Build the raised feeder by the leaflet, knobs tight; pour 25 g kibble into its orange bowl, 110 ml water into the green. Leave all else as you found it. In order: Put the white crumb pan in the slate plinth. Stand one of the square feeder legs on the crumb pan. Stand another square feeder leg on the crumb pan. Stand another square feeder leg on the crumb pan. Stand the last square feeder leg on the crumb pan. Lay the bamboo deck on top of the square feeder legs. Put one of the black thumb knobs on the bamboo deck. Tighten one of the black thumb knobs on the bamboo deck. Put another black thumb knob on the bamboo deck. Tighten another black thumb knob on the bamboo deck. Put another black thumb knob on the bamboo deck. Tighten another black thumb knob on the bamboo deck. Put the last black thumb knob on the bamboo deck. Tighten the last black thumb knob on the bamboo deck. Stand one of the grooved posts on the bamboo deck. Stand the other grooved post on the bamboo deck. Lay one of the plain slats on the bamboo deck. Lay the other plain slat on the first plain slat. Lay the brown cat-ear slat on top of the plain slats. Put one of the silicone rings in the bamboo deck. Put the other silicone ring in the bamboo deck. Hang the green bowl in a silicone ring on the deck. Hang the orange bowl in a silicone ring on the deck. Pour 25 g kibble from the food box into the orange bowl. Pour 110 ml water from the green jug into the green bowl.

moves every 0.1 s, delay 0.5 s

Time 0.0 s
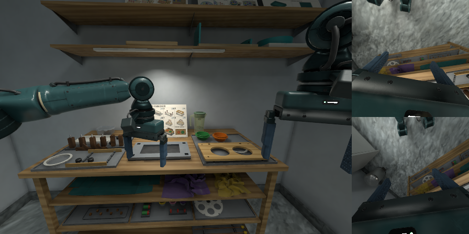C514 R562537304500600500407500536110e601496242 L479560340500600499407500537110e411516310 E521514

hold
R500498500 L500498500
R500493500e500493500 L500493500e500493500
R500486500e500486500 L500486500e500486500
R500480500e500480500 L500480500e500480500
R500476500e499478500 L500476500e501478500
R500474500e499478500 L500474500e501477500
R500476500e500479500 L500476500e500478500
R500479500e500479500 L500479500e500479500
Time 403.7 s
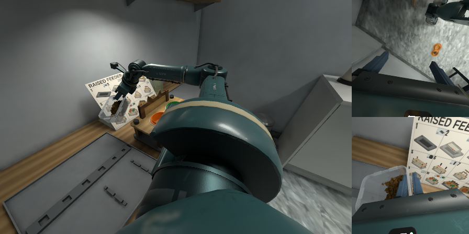C537 R432578399433572520509481598012e538544359 L421572147500600500599500487110e470547099 E427537

R545478522503493495500
R545478522502493496500
R545481523502493496500
R543488522503493495500
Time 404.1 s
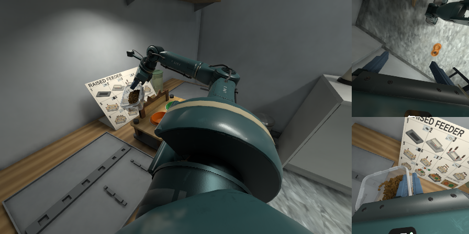C537 R451568409435575515496477597012e545546357 L421572147500600500599500487110e470547099 E427537

R539498520503494495500
R527520514502496497500
R513538507
R505540502
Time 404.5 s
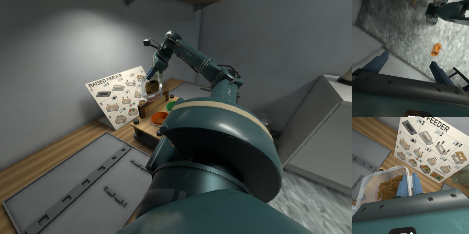C537 R470560418439578511484474595012e546546356 L421572147500600500599500487110e470547099 E427537

R502531500
R501516500
Re499505500
hold
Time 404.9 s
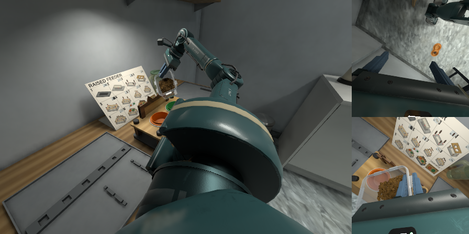C537 R482567424441580510476472593012e548547355 L421572147500600500599500487110e470547099 E427537

hold
hold
hold
hold
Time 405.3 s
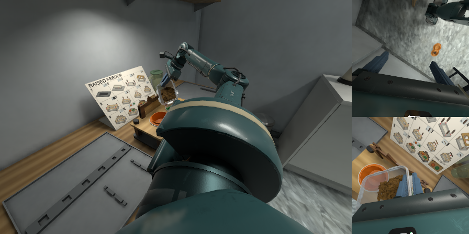C537 R483575424441580510477472593012e550548354 L421572147500600500599500487110e470547099 E427537

R499500498503500497500
R498501495506500494500
R497502494508500493500
R497501494509500494500
